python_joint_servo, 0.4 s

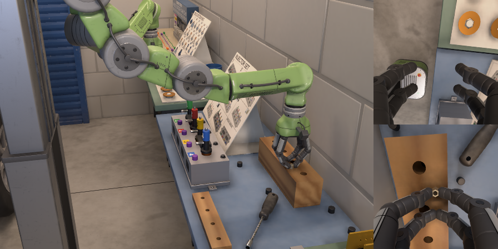R joints -7 24 27 38 145 109 -26, 606 -131 99, 0 0 -100, -100 3 0, 5, tips 18 -10 146, 18 10 146, -18 6 144, -18 -5 144. L joints 60 -18 67 62 124 144 -112, 280 543 198, 0 0 -100, 100 9 0, 55, tips 18 36 147, 18 -36 146, -18 -36 147, -18 37 146. Torso joints 833. Base. Camera 131 -1096 682, 16 90 -41, 98 -18 -2
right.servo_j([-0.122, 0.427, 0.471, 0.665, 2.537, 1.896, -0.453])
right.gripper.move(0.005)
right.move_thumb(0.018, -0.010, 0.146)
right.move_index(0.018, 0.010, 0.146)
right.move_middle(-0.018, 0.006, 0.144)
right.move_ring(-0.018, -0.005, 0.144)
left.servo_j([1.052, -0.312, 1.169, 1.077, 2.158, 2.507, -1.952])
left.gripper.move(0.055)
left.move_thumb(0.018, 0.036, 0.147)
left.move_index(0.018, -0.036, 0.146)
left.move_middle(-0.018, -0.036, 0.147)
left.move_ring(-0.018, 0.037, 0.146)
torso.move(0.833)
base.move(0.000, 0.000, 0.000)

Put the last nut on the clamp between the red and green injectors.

right.servo_j([-0.127, 0.396, 0.526, 0.688, 2.504, 1.964, -0.482])
right.gripper.move(0.000)
right.move_thumb(0.018, 0.001, 0.141)
right.move_index(0.018, -0.005, 0.139)
right.move_middle(-0.018, -0.005, 0.139)
right.move_ring(-0.018, 0.007, 0.138)
left.servo_j([1.052, -0.313, 1.169, 1.077, 2.159, 2.507, -1.953])
left.move_thumb(0.018, 0.036, 0.146)
left.move_ring(-0.018, 0.036, 0.147)
